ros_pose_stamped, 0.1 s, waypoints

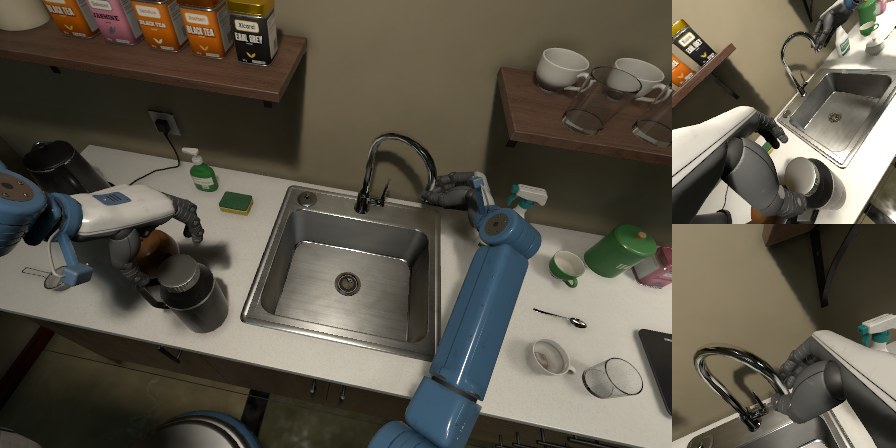R 829 -618 1153, 41 68 -61, 85 -53 -1, 19, tips 21 46 177, 30 86 178, 6 87 178, -18 84 173, -39 87 155. L 473 -101 1221, 0 0 -100, -93 36 0, 98, tips 21 -7 177, 33 -126 178, 9 -126 178, -14 -57 94, -30 -55 84. Camera 211 -446 1775, 59 6 -81, 18 -98 6
right_pose: {position: {x: 0.8293, y: -0.6183, z: 1.1527}, orientation: {x: -0.784, y: -0.435, z: -0.385, w: 0.219}}
right_gripper: {position: 0.0190}
right_thumb: {thumb_x: 0.0215, thumb_y: 0.0461, thumb_z: 0.1767}
right_index: {index_x: 0.0297, index_y: 0.0859, index_z: 0.1785}
right_middle: {middle_x: 0.0058, middle_y: 0.0870, middle_z: 0.1781}
right_ring: {ring_x: -0.0175, ring_y: 0.0841, ring_z: 0.1727}
right_little: {little_x: -0.0394, little_y: 0.0872, little_z: 0.1552}
left_pose: {position: {x: 0.4732, y: -0.1008, z: 1.2206}, orientation: {x: 0.565, y: -0.825, z: 0.001, w: 0.002}}
left_gripper: {position: 0.0981}
left_thumb: {thumb_x: 0.0214, thumb_y: -0.0067, thumb_z: 0.1769}
left_index: {index_x: 0.0334, index_y: -0.1261, index_z: 0.1783}
left_middle: {middle_x: 0.0089, middle_y: -0.1261, middle_z: 0.1778}
left_ring: {ring_x: -0.0141, ring_y: -0.0572, ring_z: 0.0940}
left_little: {little_x: -0.0299, little_y: -0.0552, little_z: 0.0845}

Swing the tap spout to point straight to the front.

right_pose: {position: {x: 0.8295, y: -0.6179, z: 1.1526}, orientation: {x: -0.784, y: -0.435, z: -0.385, w: 0.219}}
right_gripper: {position: 0.0012}
right_thumb: {thumb_x: 0.0245, thumb_y: 0.0741, thumb_z: 0.1667}
right_index: {index_x: 0.0287, index_y: 0.0719, index_z: 0.1735}
right_middle: {middle_x: 0.0058, middle_y: 0.0800, middle_z: 0.1751}
right_ring: {ring_x: -0.0175, ring_y: 0.0820, ring_z: 0.1726}
right_little: {little_x: -0.0393, little_y: 0.0847, little_z: 0.1552}
left_pose: {position: {x: 0.4732, y: -0.1010, z: 1.2205}, orientation: {x: 0.567, y: -0.824, z: -0.001, w: 0.002}}
left_gripper: {position: 0.0980}
left_thumb: {thumb_x: 0.0213, thumb_y: -0.0061, thumb_z: 0.1769}
left_index: {index_x: 0.0333, index_y: -0.1277, index_z: 0.1782}
left_middle: {middle_x: 0.0091, middle_y: -0.1258, middle_z: 0.1775}
left_ring: {ring_x: -0.0142, ring_y: -0.0573, ring_z: 0.0939}
left_little: {little_x: -0.0298, little_y: -0.0558, little_z: 0.0840}
